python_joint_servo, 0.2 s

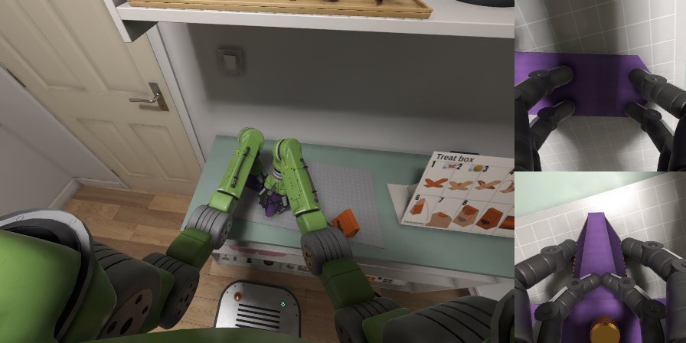R joints -21 5 51 46 123 160 63, 446 2 835, -32 11 -94, 31 95 0, 38, tips 18 -27 147, 18 26 147, -18 7 146, -18 -7 146. L joints -11 10 41 53 48 -131 -49, 562 99 821, 0 -1 -100, 31 95 0, 50, tips 18 33 146, 18 -33 147, -18 -33 146, -18 33 146. Torso joints 689. Base. Camera 105 11 1526, 58 9 -81, 15 -99 0
right.servo_j([-0.370, 0.079, 0.895, 0.809, 2.153, 2.794, 1.106])
right.gripper.move(0.038)
right.move_thumb(0.018, -0.027, 0.147)
right.move_index(0.018, 0.026, 0.147)
right.move_middle(-0.018, 0.007, 0.146)
right.move_ring(-0.018, -0.007, 0.146)
left.servo_j([-0.200, 0.181, 0.720, 0.917, 0.832, -2.279, -0.858])
left.gripper.move(0.050)
left.move_thumb(0.018, 0.033, 0.146)
left.move_index(0.018, -0.033, 0.147)
left.move_middle(-0.018, -0.033, 0.146)
left.move_ring(-0.018, 0.033, 0.146)
torso.move(0.689)
base.move(0.000, 0.000, 0.000)

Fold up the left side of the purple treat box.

right.servo_j([-0.378, 0.052, 0.898, 0.849, 2.165, 2.759, 1.140])
right.gripper.move(0.011)
right.move_thumb(0.018, -0.015, 0.143)
right.move_index(0.018, 0.009, 0.142)
right.move_middle(-0.018, -0.007, 0.139)
right.move_ring(-0.018, 0.008, 0.139)
left.servo_j([-0.201, 0.181, 0.702, 0.920, 0.813, -2.257, -0.869])
left.gripper.move(0.052)
left.move_index(0.018, -0.035, 0.147)
left.move_middle(-0.018, -0.033, 0.147)
left.move_ring(-0.018, 0.034, 0.147)
torso.move(0.691)
